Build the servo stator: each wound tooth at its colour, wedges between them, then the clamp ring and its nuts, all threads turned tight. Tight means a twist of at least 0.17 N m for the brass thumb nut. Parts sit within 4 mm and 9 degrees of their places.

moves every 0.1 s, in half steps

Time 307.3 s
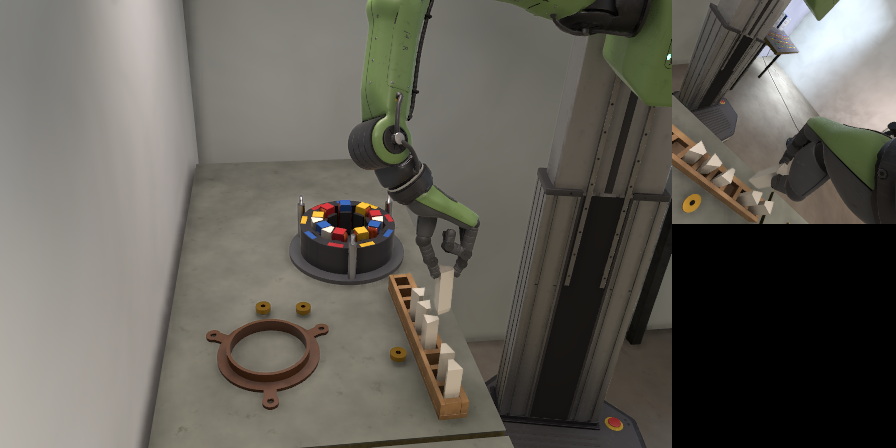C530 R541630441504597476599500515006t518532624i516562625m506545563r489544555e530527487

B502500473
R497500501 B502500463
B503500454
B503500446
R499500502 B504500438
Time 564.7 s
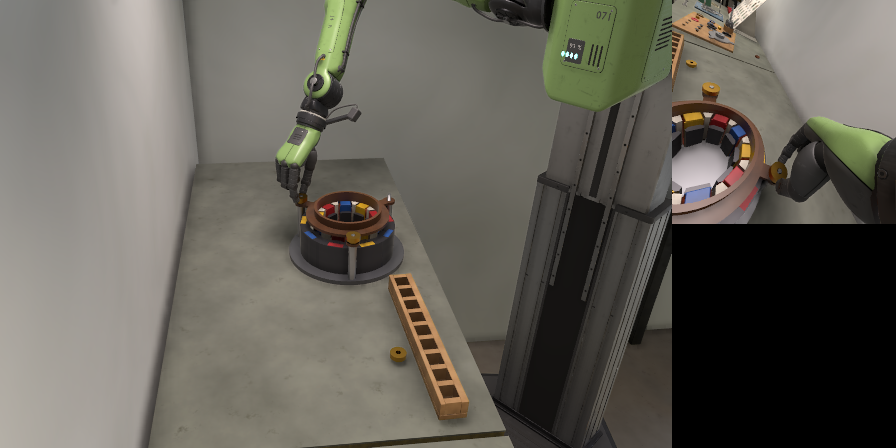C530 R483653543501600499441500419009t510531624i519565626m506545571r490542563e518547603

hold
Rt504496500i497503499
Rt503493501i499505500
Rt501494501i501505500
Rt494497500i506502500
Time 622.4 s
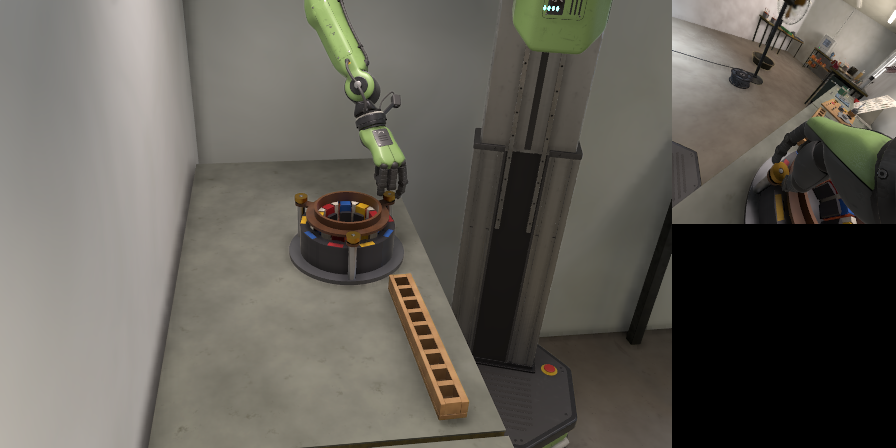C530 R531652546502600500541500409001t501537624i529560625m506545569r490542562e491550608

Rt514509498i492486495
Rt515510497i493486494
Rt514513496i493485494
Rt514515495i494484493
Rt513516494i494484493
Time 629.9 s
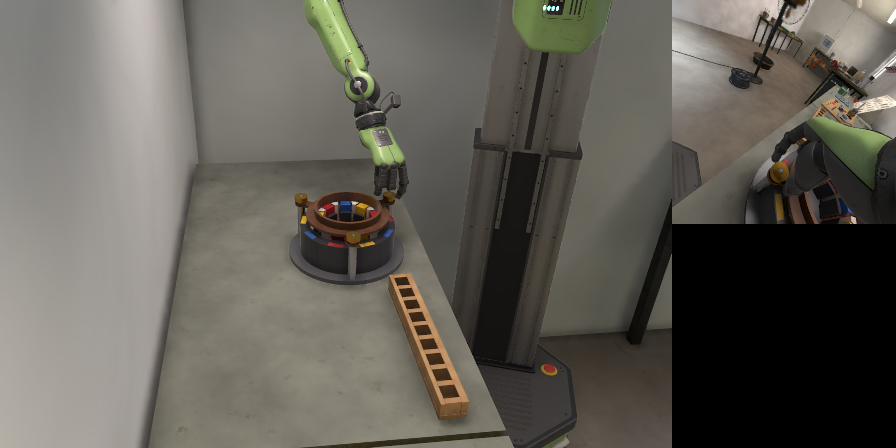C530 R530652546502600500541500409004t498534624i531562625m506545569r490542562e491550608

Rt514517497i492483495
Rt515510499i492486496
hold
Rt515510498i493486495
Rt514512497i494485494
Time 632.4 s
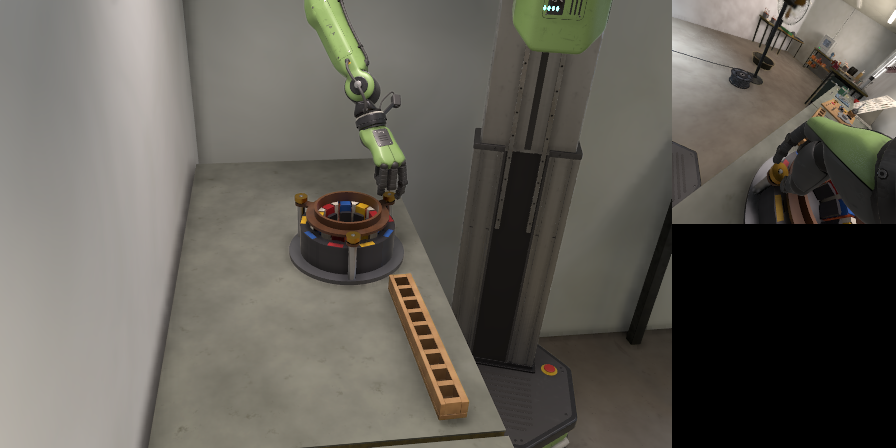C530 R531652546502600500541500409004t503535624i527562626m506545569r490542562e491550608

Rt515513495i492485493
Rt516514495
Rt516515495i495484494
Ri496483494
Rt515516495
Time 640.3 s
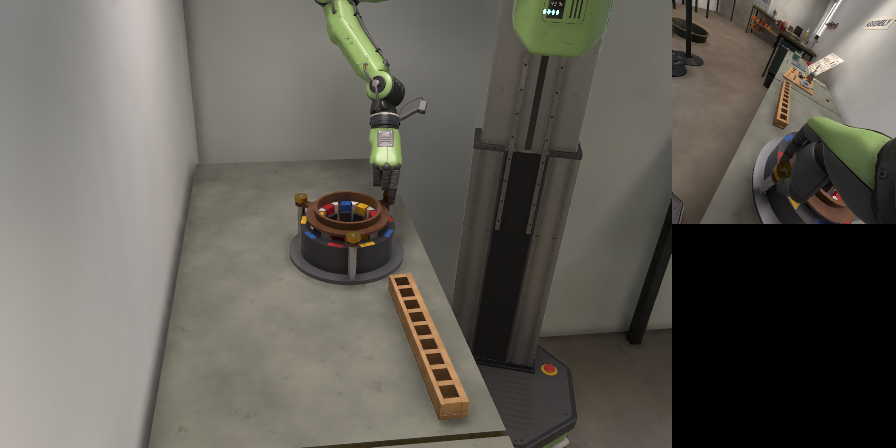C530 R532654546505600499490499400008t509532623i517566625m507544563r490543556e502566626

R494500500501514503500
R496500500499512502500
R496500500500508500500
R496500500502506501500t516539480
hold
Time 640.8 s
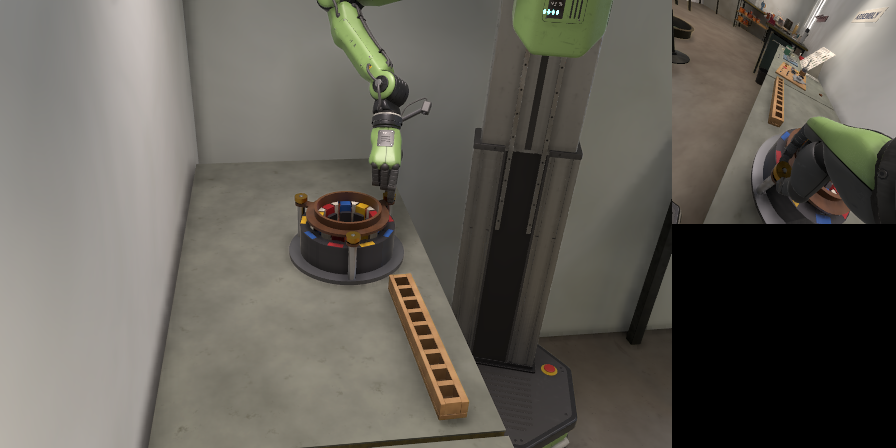C530 R532654546504600499483499401009t509532623i517566625m507545562r490543556e504569629

hold
R499500502500500500500
Rt517539480
hold
hold
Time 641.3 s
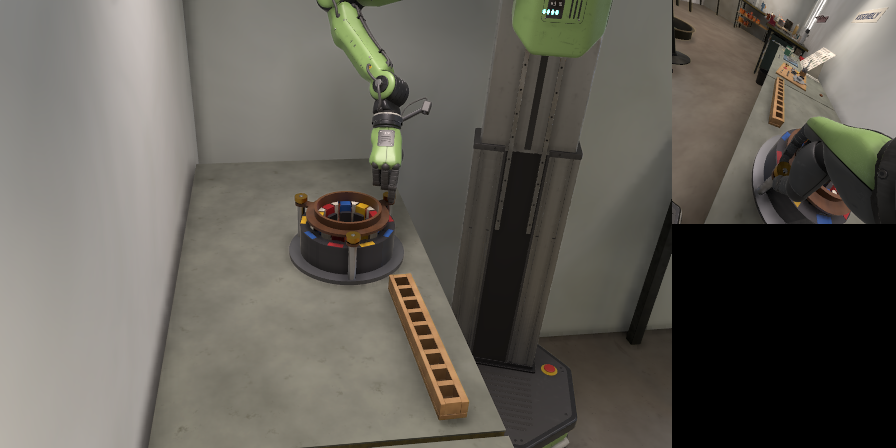C530 R532654546505600498483499401008t518532624i517566625m507545562r490543556e504569629

Rt508537481
R492502504t494522487
Rt493502501i507466482
hold
Rt495500502i506469483m500500501
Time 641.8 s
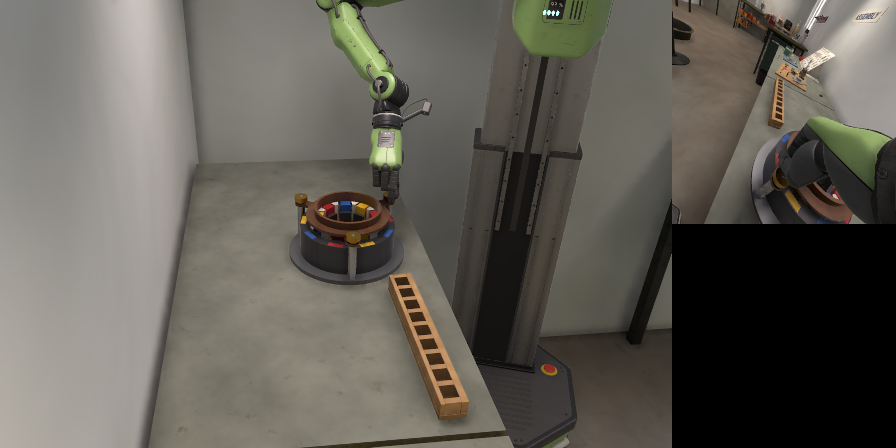C530 R532654545505600498483499401000t525563610i516560624m507545562r490543556e504569628

Rt495489507i504480491m500499503r500499503
Rt492470513i500500499m500499507r501497506
Rt491463513i498513500m500498508r500499507
Rt491463511i497513500m499500509r500499506
Rt489457510i498513501m499500505r500500505
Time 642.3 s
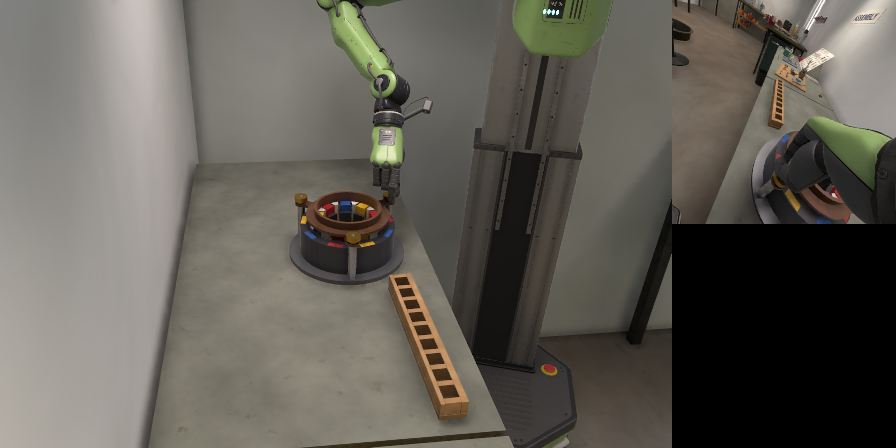C530 R532653545505600498483498401000t524552616i515570624m507543571r490541563e504568628

Rt487453509i499504501
Rt488452506m500500501
Rt488451504i500498500
Rt488450503
Rt488451503
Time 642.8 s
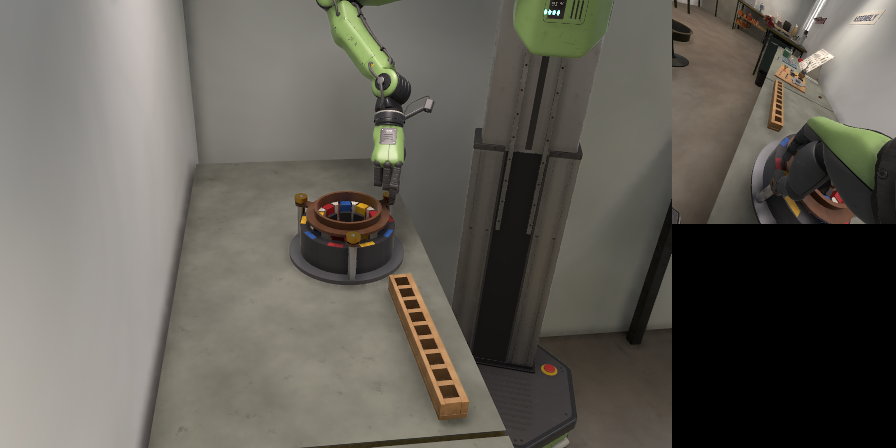C530 R533652544505600497483498401007t518537619i514575625m506543574r490540566e503568627

Rt488452503
Rt488452502
Rt489453502
Rt490454501
hold
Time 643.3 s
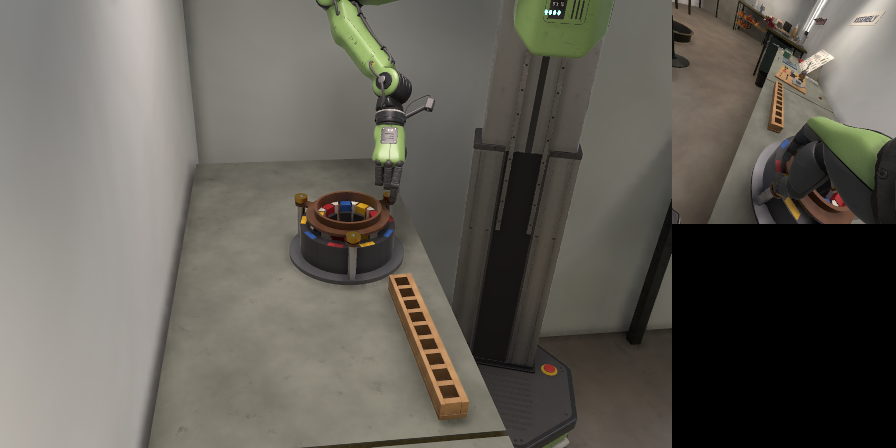C530 R533651543505600497483498401008t517536621i514575625m506543574r490540566e503568627

R485520524t490455501
R487510523t490455501e513498516
R486496520t491457501e515486518
R492484510t499489499e515480516
R500478500t506519501e505480504
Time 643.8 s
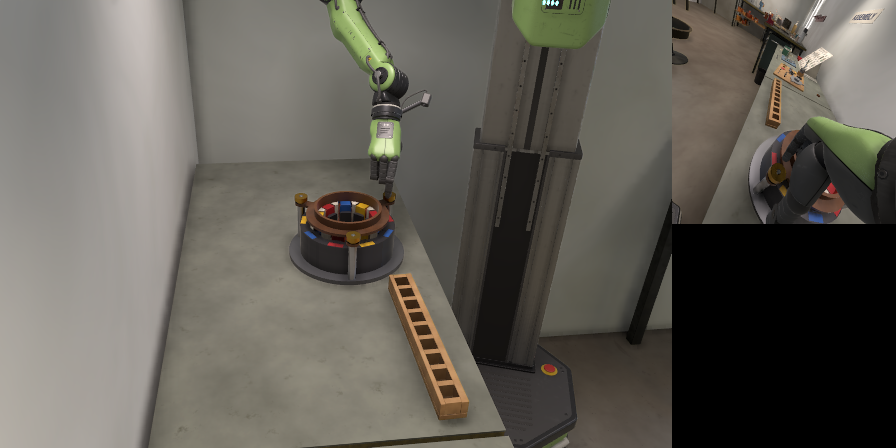C530 R531649547504600498482499402046t509498624i514575625m506543574r490540566e504564629

Rt507525502
Rt505518500
Rt502509500
hold
hold
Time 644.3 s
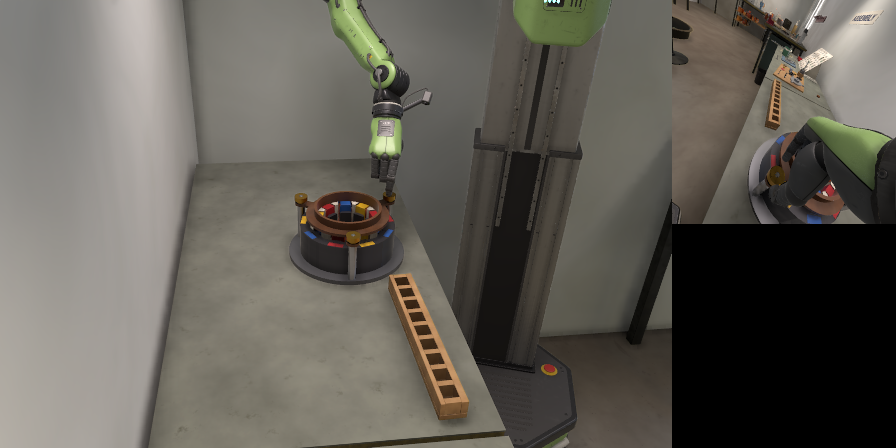C530 R531648547504600499482499402023t515520625i514575625m506543574r490540566e504563629

R501500498499492502500
R503500499499482502500
R500500500501478503500
R499500502501476503500
R500500500501476503500
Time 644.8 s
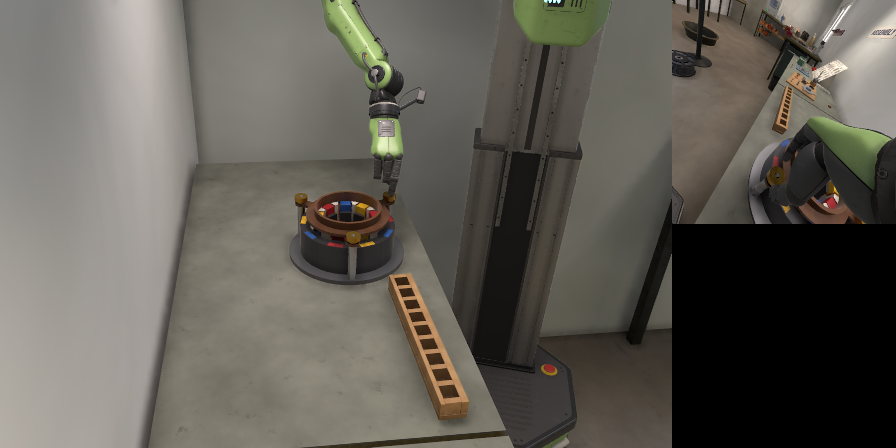C530 R531648547502600499500499400023t515521625i514575625m506543574r490540566e500559624

R500500500499476502500
R502500501499478502500
R502500501499478502500
R500500500500478500500
R500500500500480500500
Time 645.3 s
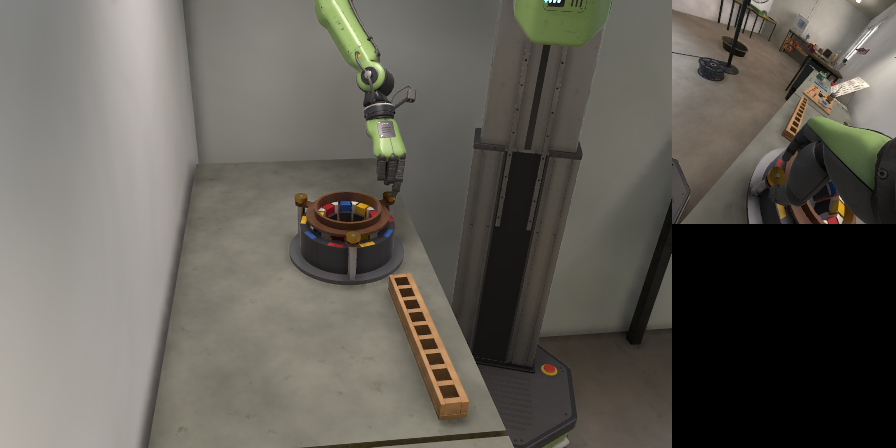C530 R531649547501600499519499402023t515521625i514575625m506543574r490540566e496553618

R500498500500482500500
R500498500503484499500
R500500500503488499500
R501500498501490498500
R501500498501492498500
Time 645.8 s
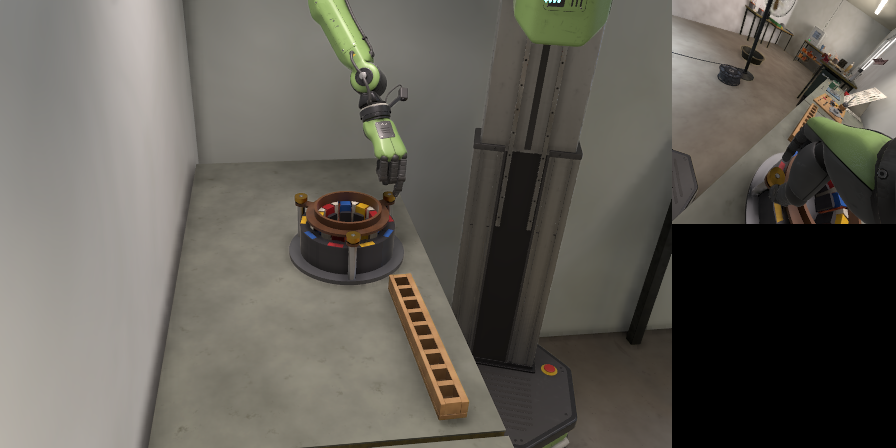C530 R531648546502600501533500405023t515521625i514575625m506543574r490540566e493548611

R500500500501494498500
hold
hold
hold
R502504501
R500516500e502518505
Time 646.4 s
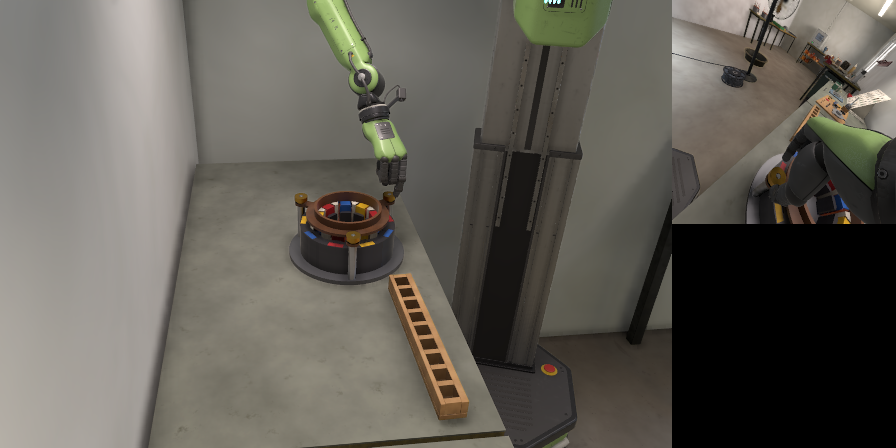C530 R532649546503600501534500406023t515521625i514575625m506543574r490540566e492548610

R500526500e500528504
R500528500e501530503
R501518498e500520500
hold
hold
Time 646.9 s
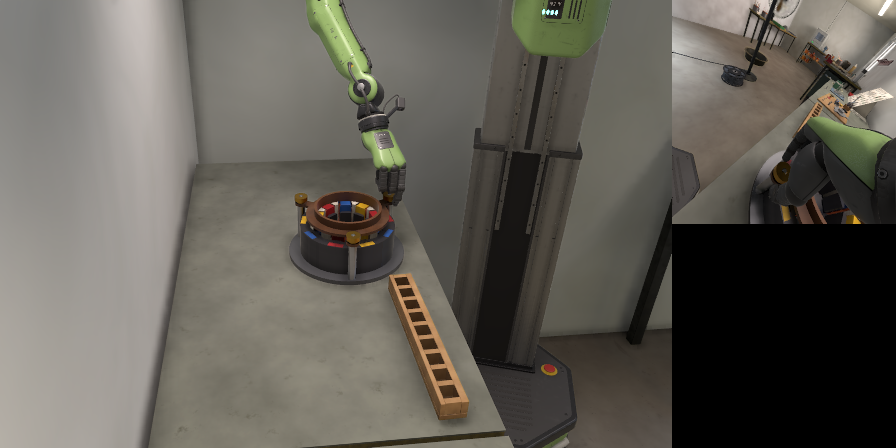C530 R531654546503600501534500406023t515521625i514575625m506543574r490540566e492553610

hold
hold
R498500499499500504500t500503500
R498500499498500506500t500506500i500496500
hold
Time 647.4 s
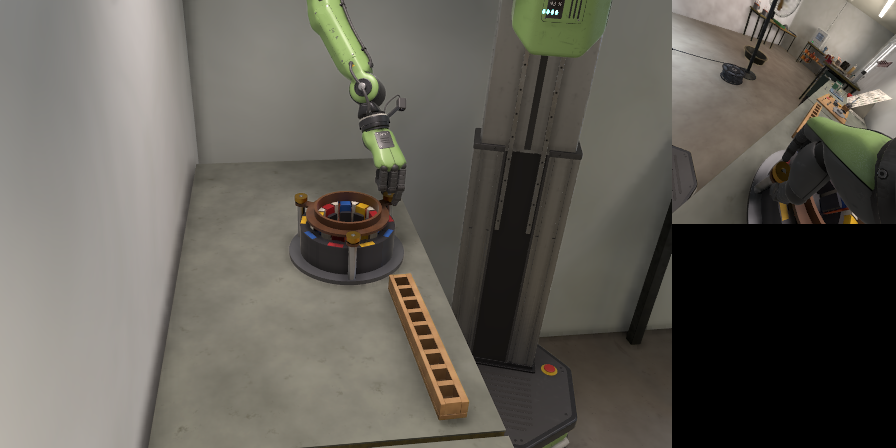C530 R531654546500600500534500406019t515524625i514573625m506543574r490540566e493553611

Rt500506500i500496500
Rt500506500i500496500
Rt500505500i500496500
Rt500500499i500496500
Rt500500499i500496499
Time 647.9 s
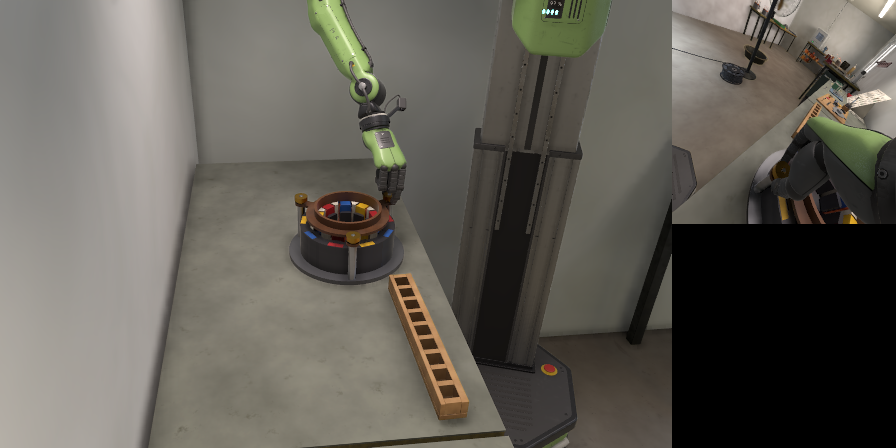C530 R531654546500600500534500406013t515528625i515569626m506543574r490540566e493554611

Ri500495499
Rt501517496i502486496m500500499r500500499
Rt504532488i505473490m500500497r500500497
Rt505543479i507462481
R500498500m500500497r500500497
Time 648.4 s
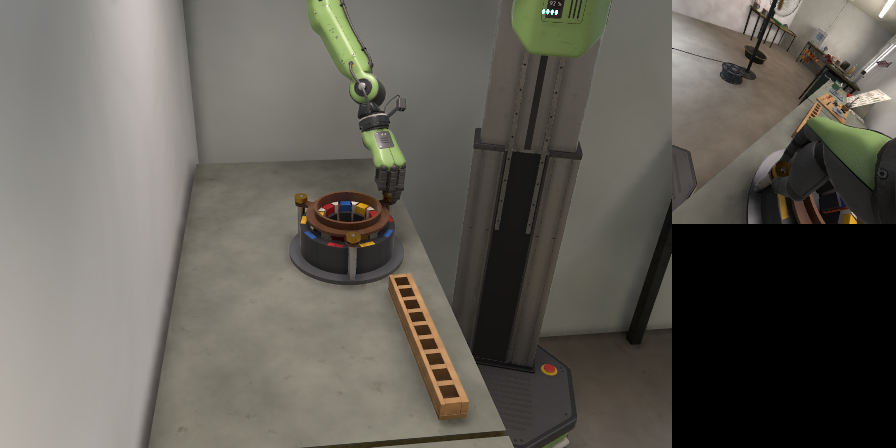C530 R531654546500600500534500406009t516531624i516566625m506543571r490541564e493554611

R501498498500508500500t504539480i506462481m500500497r500500497
R501500498501516498500m500500497
R501500498501522498500m500500497r500500497
R501498498501524498500
R499498497501524498500t507539480m500500497r500501497
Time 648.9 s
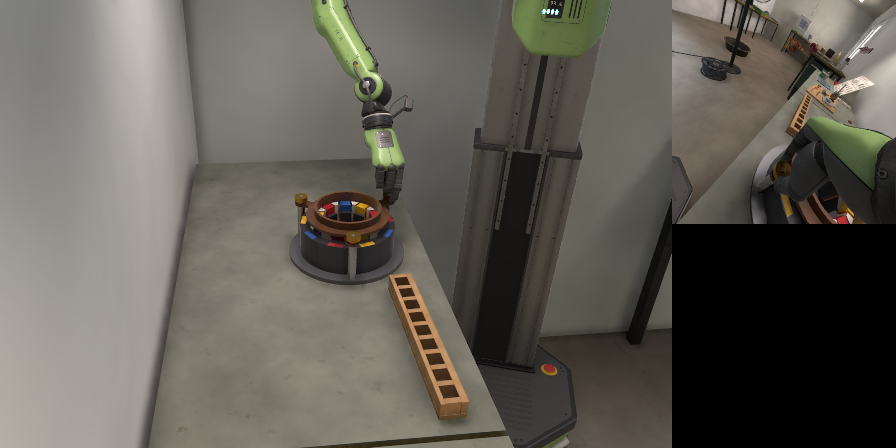C530 R531654546502600500518500402008t513531624i516566625m506543567r490541560e495557616

R499500497500524500500
R498500499500524500500
R496498499501524498500t510539480m500501498r500501498
R496500499501522498500
R496500499500522500500
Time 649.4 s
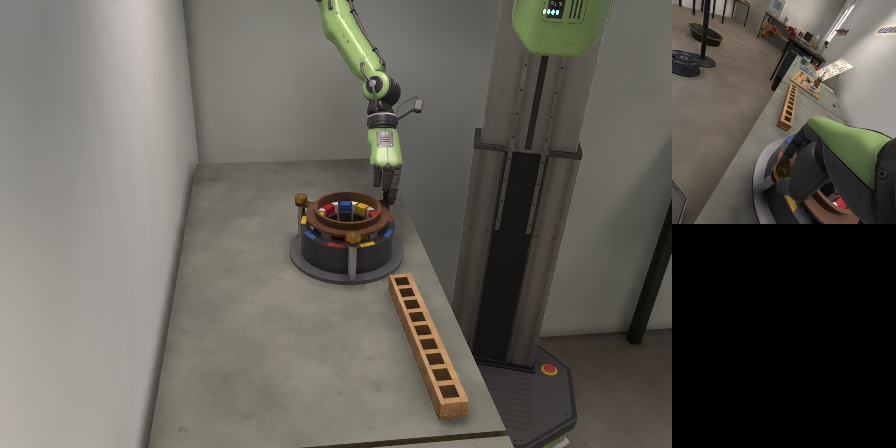C530 R531654546503600500498500400008t510532624i517566625m506544564r490542556e499562623

R496498499500520500500
R496500499500518500500t514539480m500501499r500501499
R494500498500514500500
R494500500500512500500t516539480
R496500500500510500500
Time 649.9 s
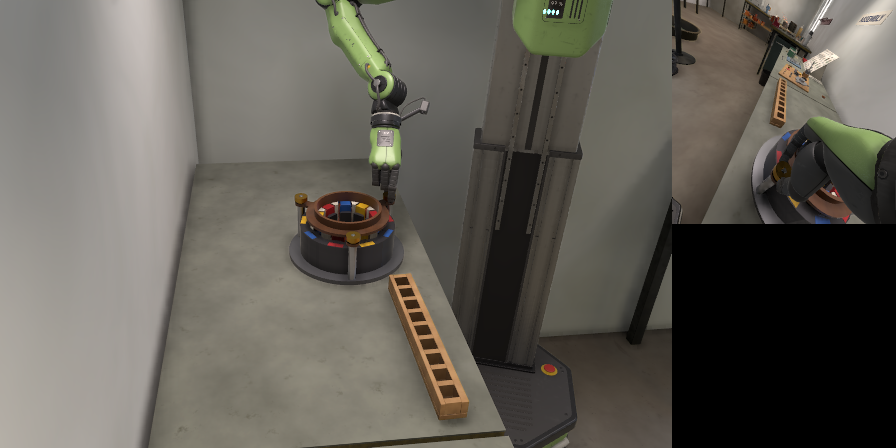C530 R531654546504600499487499401009t509532623i518566625m506545563r490543555e503567627

R496500500501508503500t517539479
hold
hold
Rt517539479
hold
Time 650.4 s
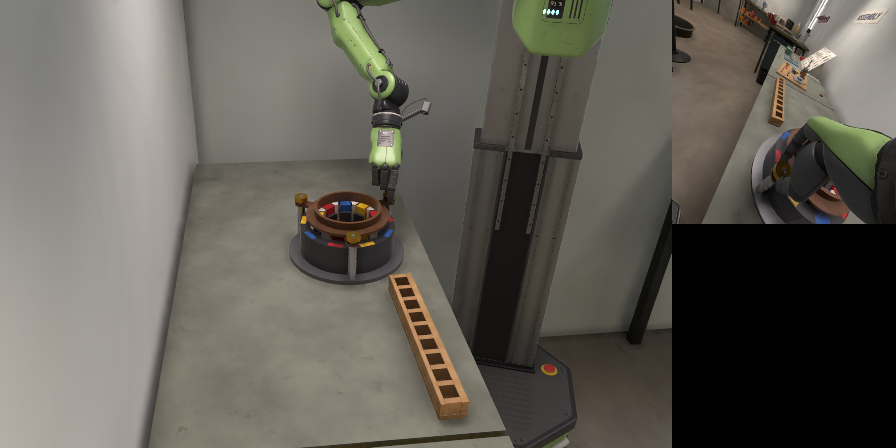C530 R531654546504600499484499401009t510532624i518566625m506545563r490543555e504568628

Rt518540479i505463482
hold
Rt518537481i505466484
R496500499t517530487i503473489
Rt515525490i502478492
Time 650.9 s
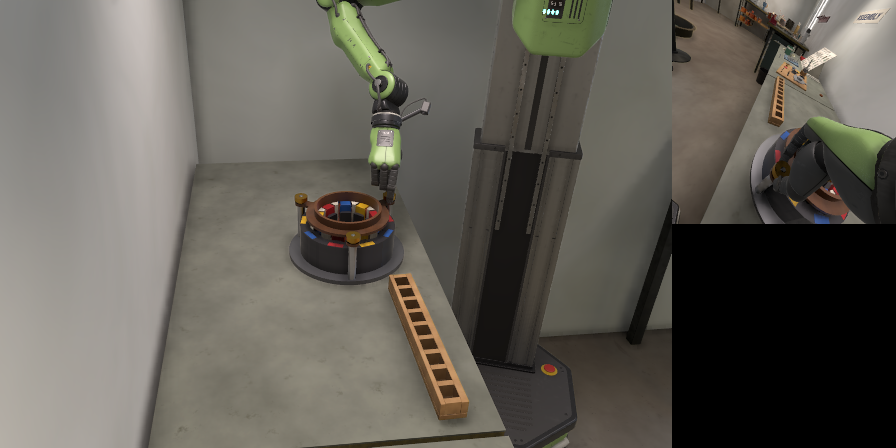C530 R531654546503600499484499401010t515531624i520566625m506545563r490543555e504568628

Rt512522492i500481494
Rt509519494i496482494
Rt508517495i499484496
Rt507515495i502487496
R502500501500500500500t506515496i501488497
hold
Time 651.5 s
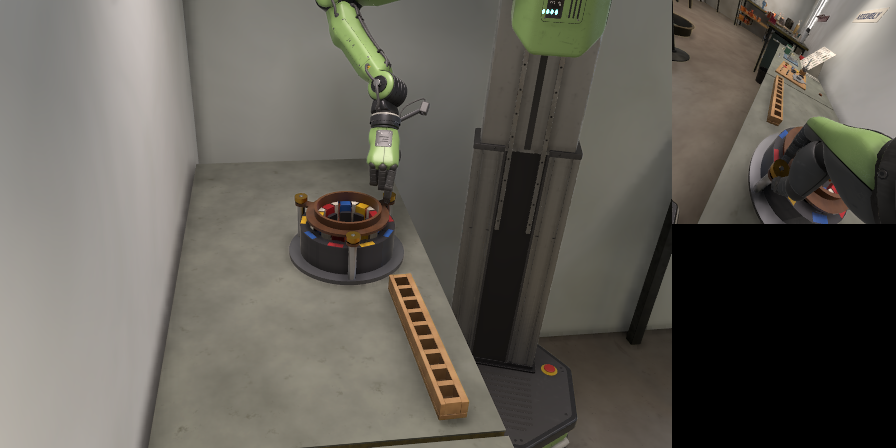C530 R530654546503600499484499401010t516530624i515567625m506545563r490543555e504568628

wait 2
Rt505513496i501490497
Rt502505499i500496499
Rt500499500i500501500
Rt500498500i500502500
Rt501497500i500503500
Rt501496500i500504500
Rt500493500i500505500m500499504r500498504
Ri500502500m500498507r500497506
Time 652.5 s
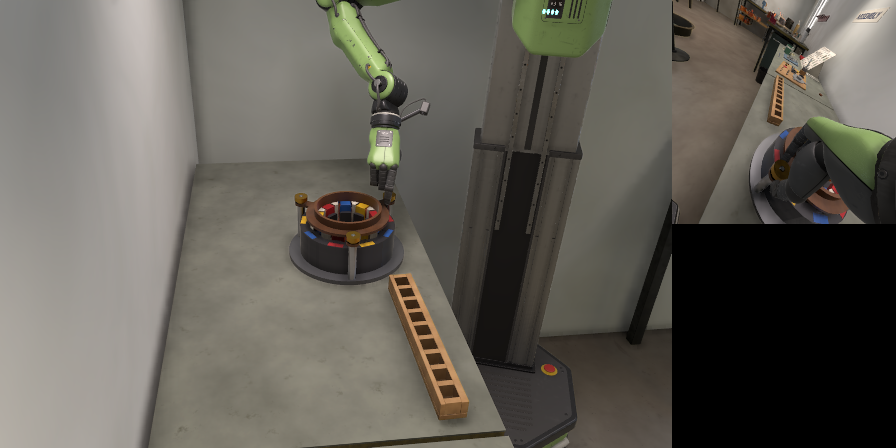C530 R530654546503600499484500401019t516525625i515572625m506545563r490543556e504568628

Rm500498507r500497507
Rt500499500m500499507r500499506
Rm500500505r500500505
Rm500500502
Rm500501502
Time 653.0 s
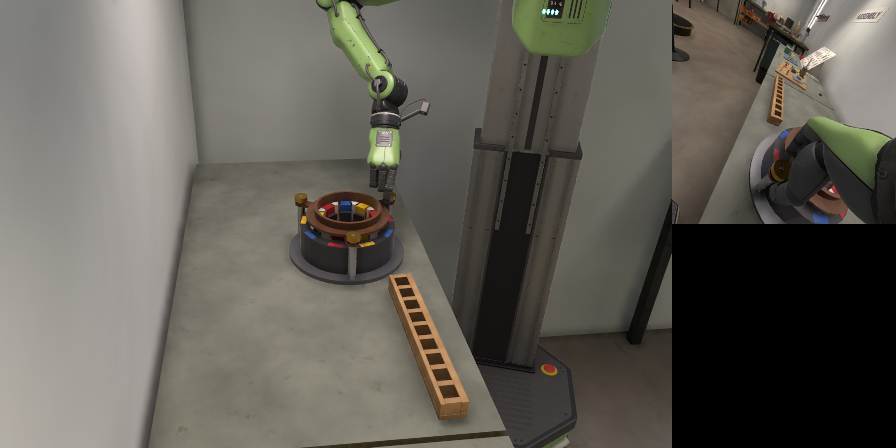C530 R530654546503600499484500401022t515521625i515573625m506543573r490540565e504568628

hold
hold
R500496500
R500484500e500484500
R500470500e500470500
R500460500e500460500
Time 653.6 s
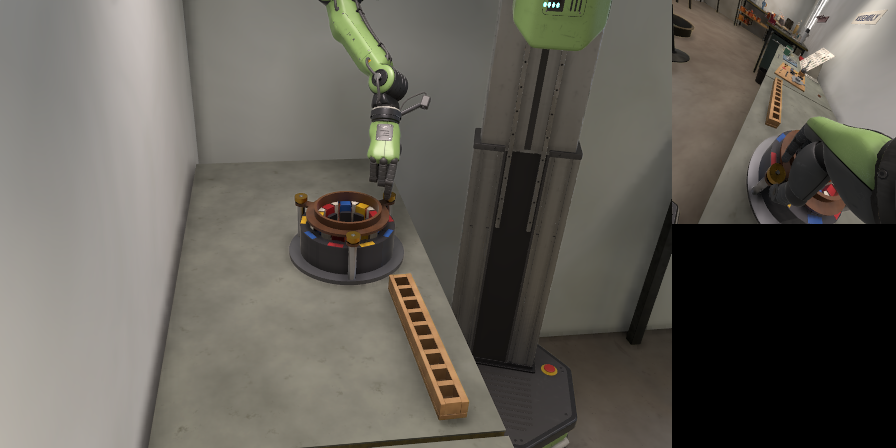C530 R530651546503600499484500401022t515521625i515573625m506544574r490540566e504565628

R500462500e500462500
R500474500e502476501
Re502492501
hold
hold
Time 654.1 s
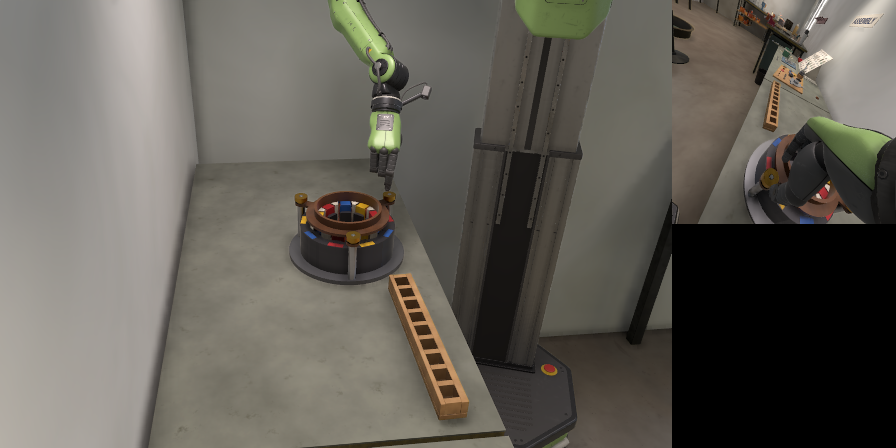C530 R530645546503600499484499401022t515521625i515573625m506544574r490540566e504559628

hold
hold
B495500509
B488500525
B482499539
B482499539
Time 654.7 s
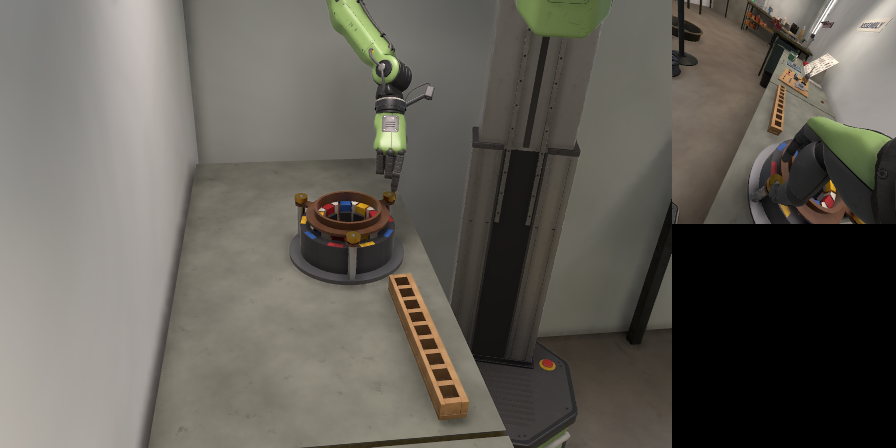C530 R533645545503600499488500401022t515521625i515573625m506544574r490540566e503559625

B488500525
hold
hold
hold
hold
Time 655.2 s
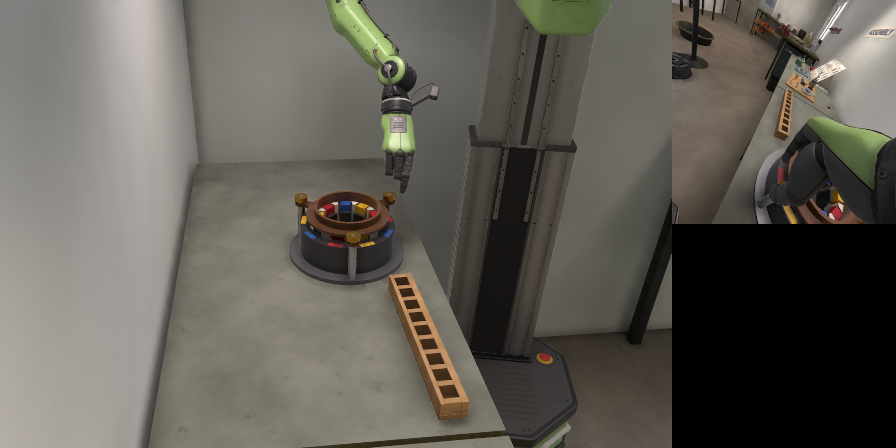C530 R537645544503600499494500400022t515521625i515573625m506544574r490540566e502559623

hold
hold
hold
hold
R497498490498492499500t500499500i500501500
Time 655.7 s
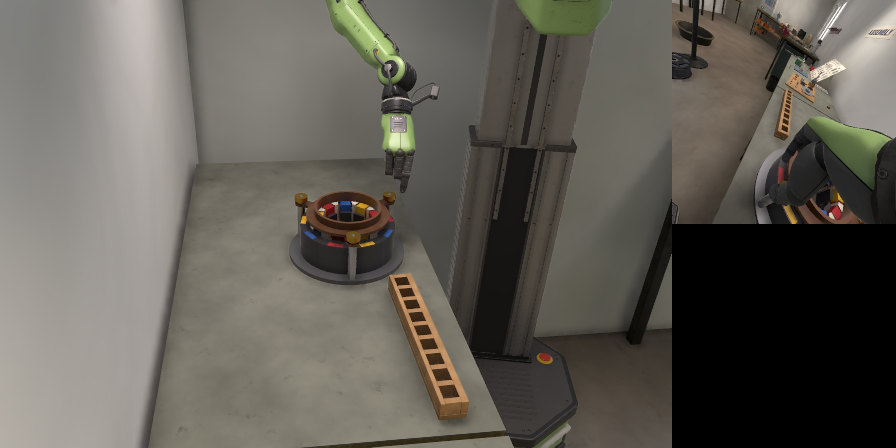C530 R537645544503600499494499400022t515521625i515573625m506544574r490540566e502559623

R493496485497482501500
R487494476497472503500
R485492471496466500500
R486492469497464501500
R485490471497464501500i500499500
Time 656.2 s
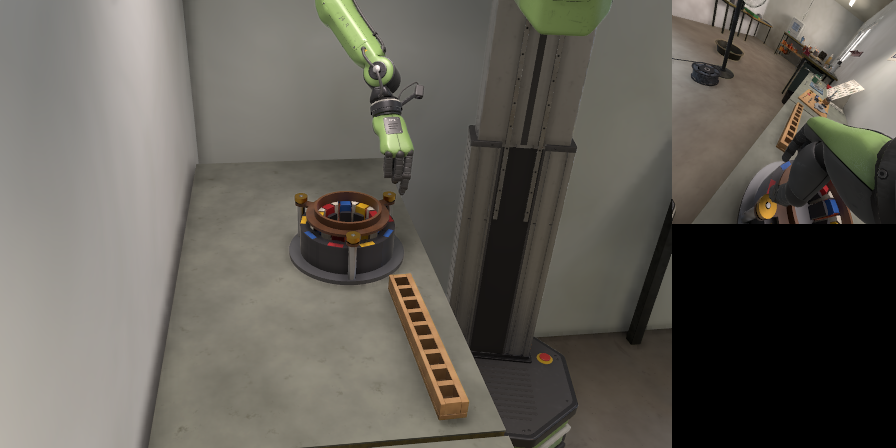C530 R534643538502600497520497402023t515520625i515574625m506544574r490540566e495549609

R485488471497464501500
R484486473497466501500
R484486473497466501500
R483484470497464501500
R481482470499464502500
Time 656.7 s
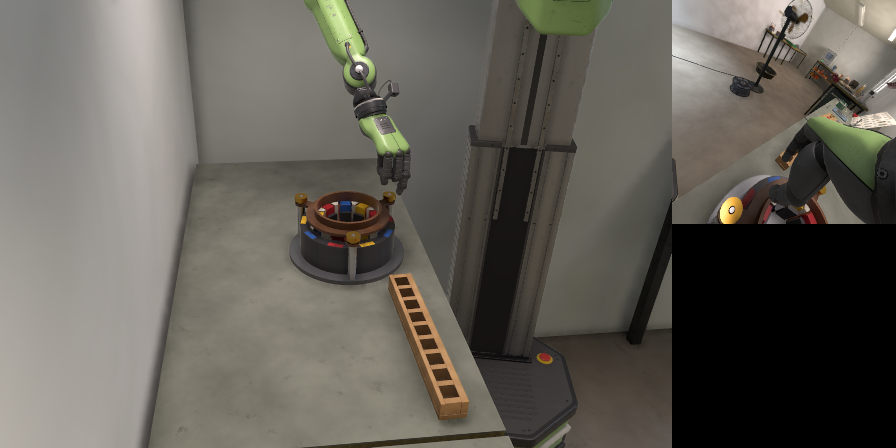C530 R530640530503600495551495414023t515520625i515573625m506544574r490540566e491537593

R481480472499464502500
R483476472500464500500
R483474472500466500500
R481472472499466502500
R482470474499464502500
